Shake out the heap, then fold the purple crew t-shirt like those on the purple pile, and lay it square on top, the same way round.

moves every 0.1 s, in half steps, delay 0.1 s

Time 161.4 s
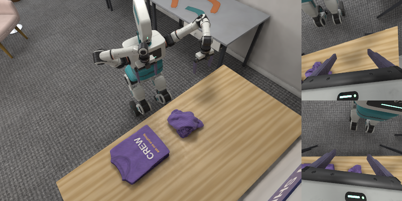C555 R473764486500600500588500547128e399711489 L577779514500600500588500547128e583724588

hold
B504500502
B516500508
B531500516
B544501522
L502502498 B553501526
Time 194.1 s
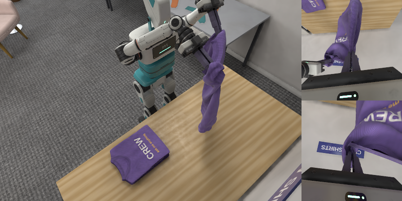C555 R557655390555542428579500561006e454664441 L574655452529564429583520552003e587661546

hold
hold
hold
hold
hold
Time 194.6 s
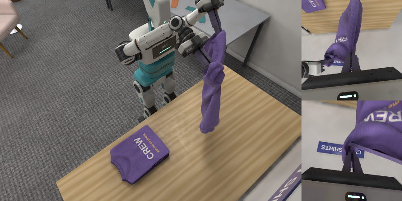C555 R557655390555542428579500561006e454664441 L574655452529564429583520552003e587661546

hold
hold
hold
hold
hold
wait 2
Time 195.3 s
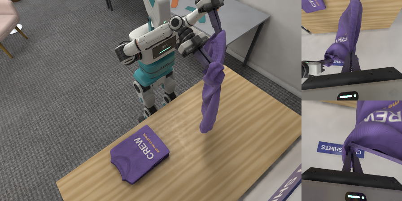C555 R557655390555542428579500561006e454664441 L574655452529564429583520552003e587661546

hold
hold
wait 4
R500500500500500500540
R500500500500500500540
R500500500500500500540
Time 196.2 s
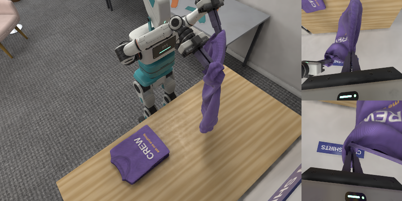C555 R557655390555542428579500561006e454664441 L574655452529564429583520552003e587661546

R500500500500500500540
R500500500498500500540
R500500500498500500530
R500500500500500500500
hold
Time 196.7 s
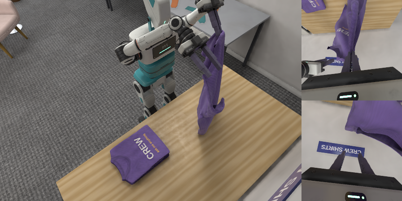C555 R557655390555542428579500561063e454664441 L574655452529564429583520552003e587661546

hold
hold
hold
hold
R494500499
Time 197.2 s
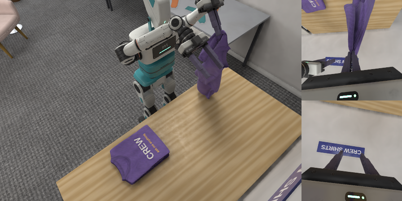C555 R557655390555542428579500561071e454664441 L574655452529564429583520552003e587661546

R478500496 L501498496497498504500
R459500490 L503494493497496506500
R439500486 L505492487496490511500
R431504487 L505490483493486515500
R442508493502500500500 L505490483488484518500
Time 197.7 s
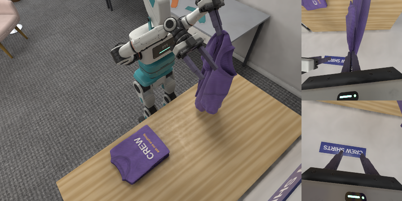C555 R549656388555542428579500561071e447665439 L574654451529564429580525555003e586661545

R458512498 L507490485486482520500
R469520502502502502500e466506498 L509490485488480522500
R471526503e466506498 L507490485488480522500
R471530503502500502500 L505490487486482520500
R473534503504500503500 L505490487486482520500
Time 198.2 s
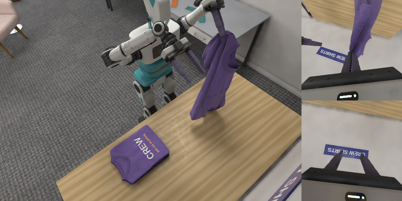C555 R536661388554543428580500560071e433669436 L576651446529562427561547564003e585660543

R477538504 L505490487488480522500
R479538504 L505490487488480522500
R481540504502500500500 L502490488486482522500
R485540505504500503500 L502492488486482522500
R488540508 L507494487488482522500
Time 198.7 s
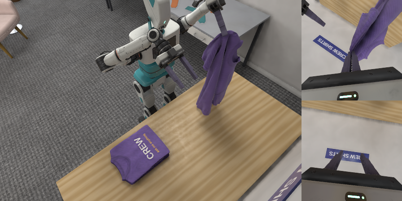C555 R531670389554544429580500560071e427673434 L577649442530559425541563566003e584660541

R490538508 L507494485488482520500
R490536508502500500500 L505496485488482520500
R494534511 L503496486488482522500
R497534514502498500500 L505496487487482524500
R499534514502498498500 L505496485485484524500
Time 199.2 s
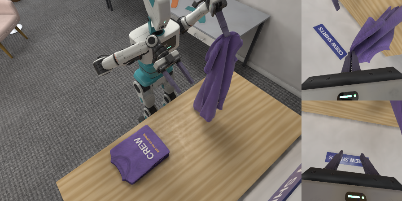C555 R528681392554546429580500561071e422678433 L579648438531557424512577562003e583660539

R500534512 L505498485486484522500
R502536513502498498500 L505498485488484522500
R503536515e492506500 L505496485487484524500
R503536515 L507496485485484524500
R507534518502500498500 L507496485485484524500
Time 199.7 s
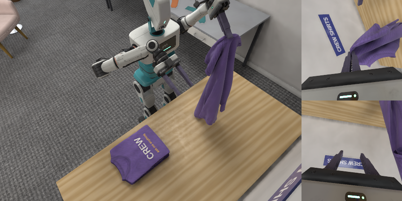C555 R528690395555547431579498562071e420680432 L580647434530554422488584554003e583661537

R509536518502498498500 L507496485485484524500
R507536518 L505496483488486522500
R507538518502498498500 L505498485488486522500
R511536518 L507498485485484524500
R513536519 L507496485485484524500
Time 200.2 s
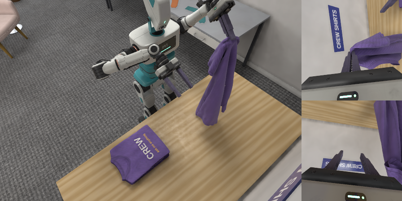C555 R530699400557547432578496562071e420683430 L582647430530551420463584540003e583662536

R513536519502498498500 L507496485487484524500
R511536516 L505498485487484524500
R511536518 L505498485486484522500
R513536519 L507498485486484522500
R513534519500498498500e511502496 L507498485487484524500
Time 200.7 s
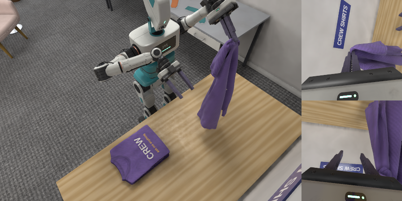C555 R534710405558547433577494563071e423684428 L584646425532547418438576520003e583663533

R513534519e511500496 L507498485487484524500
R511532518502498498500 L505498487485484524500
R512532521502498498500 L505498487485484524500
R512530521 L505498487487486524500
R512532521500498498500 L505498487487486524500
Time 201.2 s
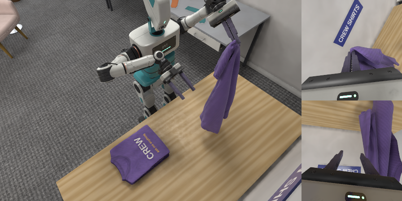C555 R537718410560547435576492564071e426685427 L585646422534545417422563503003e582664532

R515530519501498496500 L504498489487486524500
R515530519 L504498489487488524500
R516530521500498498500 L505500487485488526500
R518530524501498496500 L505500487485488526500
R518530524 L505498487487488526500
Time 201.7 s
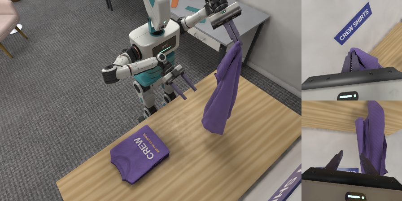C555 R541727415561545436575490565071e433687425 L587646418534543416411542486003e582665529

R518530522500498498500 L504498489487486524500
R520528522501498496500 L502500488487486524500
R522528525e539502497 L504500489485488526500
R522528525500498498500e541500500 L504500489485488526500
R522526525500498498500 L506500489487486524500
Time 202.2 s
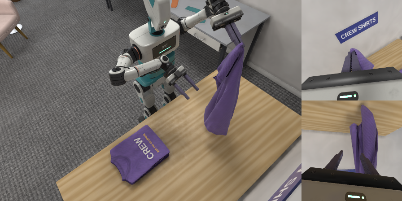C555 R546736422564544437574488566071e444688423 L588646414534540415406515470003e582667527

R521528526 L504500489487486524500
R524528525501498496500 L502500488487488526500
R526526525501498496500 L502500490487488526500
R524526525 L502500490487488524500
R519522520500498498500 L501500492488490518500
